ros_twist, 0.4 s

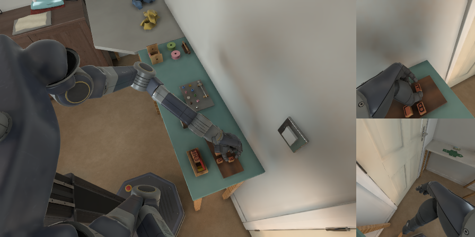R 346 -329 239, 41 27 -87, 19 -96 -20, 96, tips 15 -12 123, 21 106 124, 4 106 125, -13 107 122, -28 104 102. L 526 -21 42, -3 -40 -92, -100 5 1, 16, tips 15 -25 124, 15 -68 126, 7 -43 74, -10 -40 66, -21 -39 60. Base. Camera 281 -225 855, 10 49 -86, 94 -32 -8

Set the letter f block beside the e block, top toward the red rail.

right_twist: {linear: {x: 0.000, y: -0.001, z: 0.000}, angular: {x: 0.00, y: 0.00, z: 0.00}}
right_gripper: {position: 0.096}
right_thumb: {thumb_x: 0.000, thumb_y: 0.000, thumb_z: 0.000}
right_index: {index_x: 0.000, index_y: 0.000, index_z: 0.000}
right_middle: {middle_x: 0.000, middle_y: 0.000, middle_z: 0.000}
right_ring: {ring_x: 0.000, ring_y: 0.000, ring_z: 0.000}
right_little: {little_x: 0.000, little_y: 0.000, little_z: 0.000}
left_twist: {linear: {x: 0.000, y: 0.001, z: -0.024}, angular: {x: 0.00, y: 0.00, z: 0.00}}
left_gripper: {position: 0.016}
left_thumb: {thumb_x: 0.000, thumb_y: 0.000, thumb_z: 0.000}
left_index: {index_x: 0.000, index_y: 0.000, index_z: 0.000}
left_middle: {middle_x: 0.000, middle_y: 0.000, middle_z: 0.000}
left_ring: {ring_x: 0.000, ring_y: 0.000, ring_z: 0.000}
left_little: {little_x: 0.000, little_y: 0.000, little_z: 0.000}
cmd_vel: {linear: {x: 0.000, y: 0.000}, angular: {z: 0.000}}
